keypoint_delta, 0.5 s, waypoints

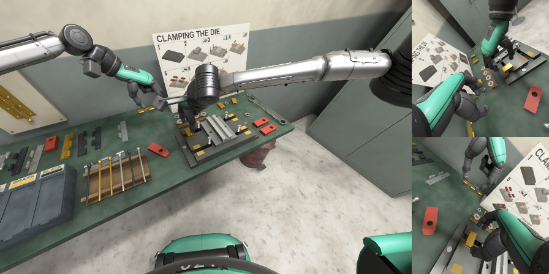R -57 344 351, 0 100 -1, -46 1 89, 49, tips 15 14 125, 24 79 126, 6 78 125, -10 42 57, -22 41 52. L -193 295 401, 0 100 1, -89 0 -47, 30, tips 15 -24 124, 24 -69 125, 6 -69 125, -10 -40 66, -21 -39 59. Base. Camera 427, 1 76 65, 100 -1 0

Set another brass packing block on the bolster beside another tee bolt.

R559480586507500491493499513t500494500i500507500m500507500r500497507l501499506 L501500500495500498503500503t500500500i500500500m500500500r500500500l500500500 B500500500
